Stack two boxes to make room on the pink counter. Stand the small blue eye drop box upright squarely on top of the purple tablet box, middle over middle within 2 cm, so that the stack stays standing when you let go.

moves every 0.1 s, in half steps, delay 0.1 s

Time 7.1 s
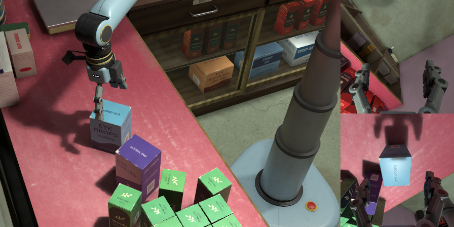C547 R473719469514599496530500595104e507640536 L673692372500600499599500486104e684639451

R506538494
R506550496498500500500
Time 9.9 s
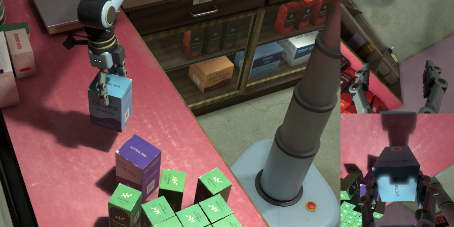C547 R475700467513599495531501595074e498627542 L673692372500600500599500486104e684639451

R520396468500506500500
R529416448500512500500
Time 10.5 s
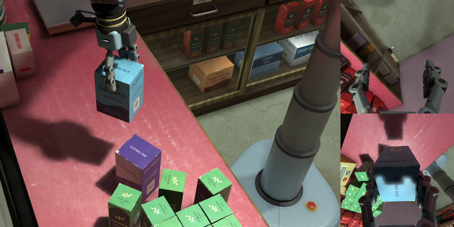C547 R485682450512599494544500590074e504636526 L673692372500600499599500486104e684639451

R551522411498526500500
R545518424498522500500
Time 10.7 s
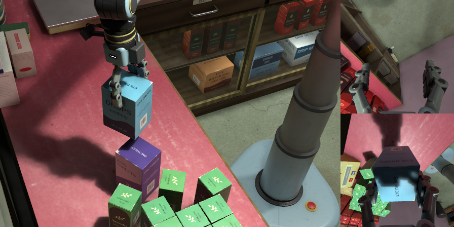C547 R490685440512599493553500585074e511642516 L673692372500600499599500486104e684639451

R527510452
hold
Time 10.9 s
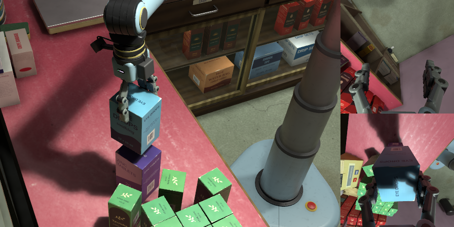C547 R494687432511599492559500581074e516644510 L673692372500600499599500486104e684639451

hold
hold
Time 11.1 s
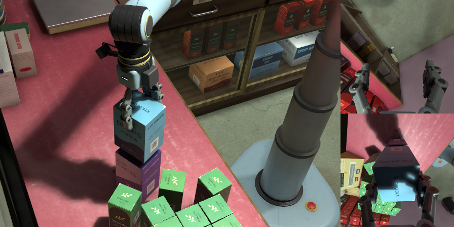C547 R495687431511599491559501581074e516644510 L673692371500600500599500486104e684639451

hold
R502512502
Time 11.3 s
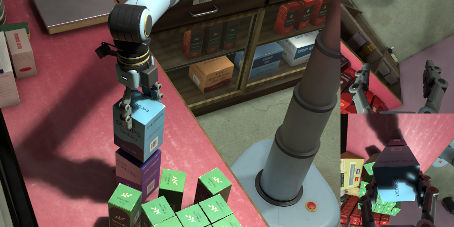C547 R495687432511599491559501581074e516644510 L673692372500600499599500486104e684639451

R502526502500502502500
R502530504
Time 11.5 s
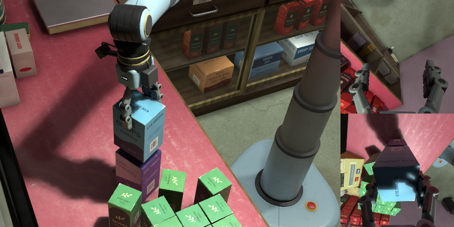C547 R495689432511599491559501581074e516645511 L673692372500600500599500486104e684639451

R500522502
R500516502
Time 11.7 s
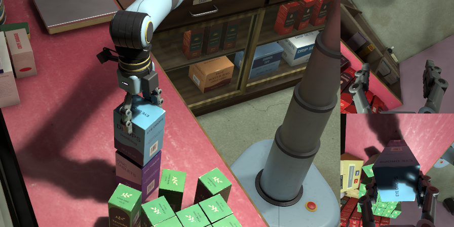C547 R495693432510599491560501580074e517646511 L673692372500600500599500486104e684639451

R502512502
hold
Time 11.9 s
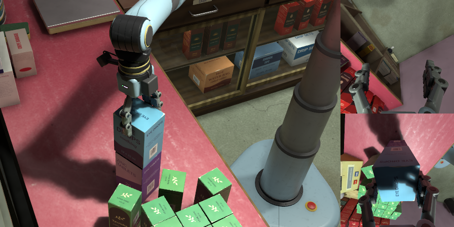C547 R495694432510599491560501580074e518646511 L673692372500600499599500486104e684639451

hold
R500500500
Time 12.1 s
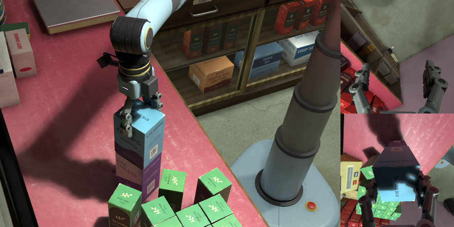C547 R495695432510599491560501580074e518646511 L673692372500600499599500486104e684639451

hold
hold
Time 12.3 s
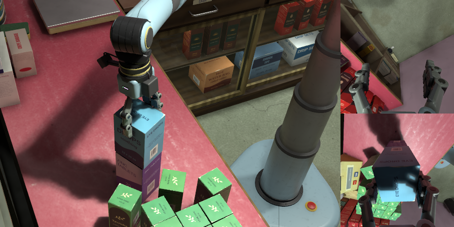C547 R495695432510599491560501580074e518646511 L673692372500600499599500486104e684639451

R500502500500500500529
hold
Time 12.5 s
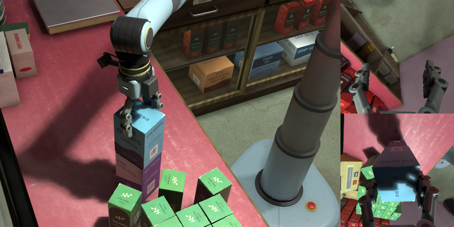C547 R495695432510599491560501580074e518646511 L673692372500600499599500486104e684639451

hold
hold
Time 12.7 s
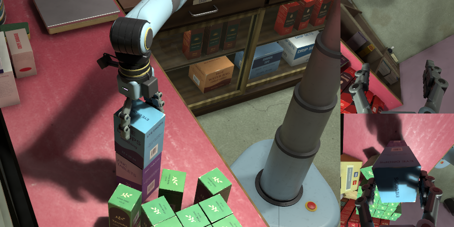C547 R495695432510599491560501580100e518646511 L673692372500600500599500486104e684639451

hold
hold
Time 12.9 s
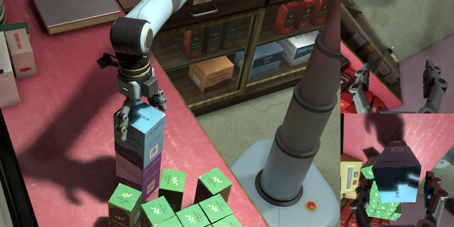C547 R495695432510599491560501580104e518646511 L673692372500600499599500486104e684639451

R500494502
R500470502
R500442502
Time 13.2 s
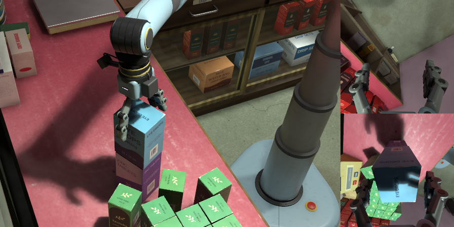C547 R495694432510599491560501580104e517646511 L673692372500600500599500486104e684639451

R498422504
R496416506
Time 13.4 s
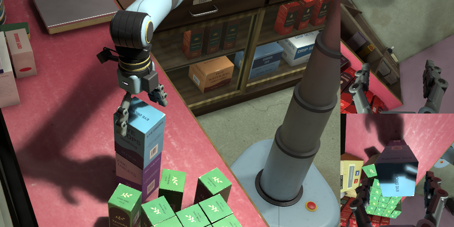C547 R495687432510599491560501580104e515644511 L673692372500600500599500486104e684639451

R492416506
R492422508
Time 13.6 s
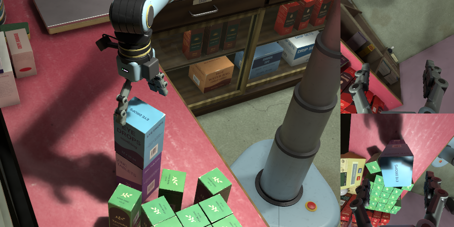C547 R494679432510599491560501580104e512641511 L673692372500600500599500486104e684639451

R494450506
hold
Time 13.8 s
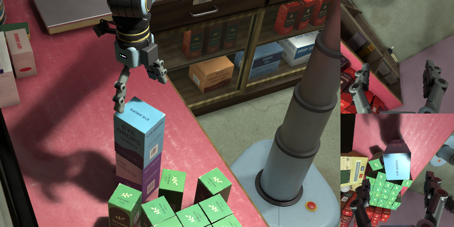C547 R493671433510599491560501580104e510638511 L673692372500600500599500486104e684639451

hold
R502500500
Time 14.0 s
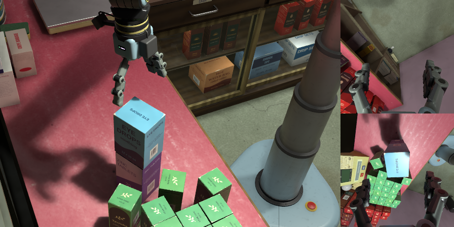C547 R493670433510599491560501580104e510638511 L673692372500600499599500486104e684639451

hold
hold
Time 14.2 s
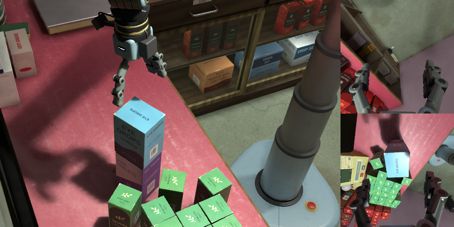C547 R493670433510599491560501580104e510638511 L673692372500600500599500486104e684639451

hold
hold
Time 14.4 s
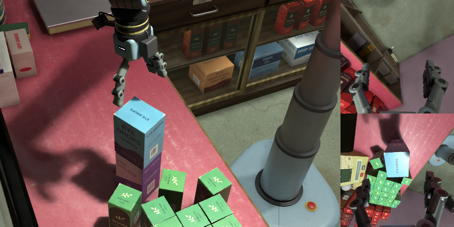C547 R493670433510599491560501580104e510638511 L673692372500600499599500486104e684639451

hold
hold
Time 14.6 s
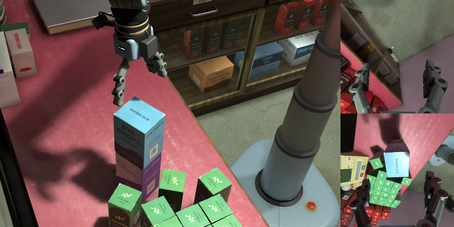C547 R493670433510599491560501580104e510638511 L673692372500600499599500486104e684639451

hold
hold
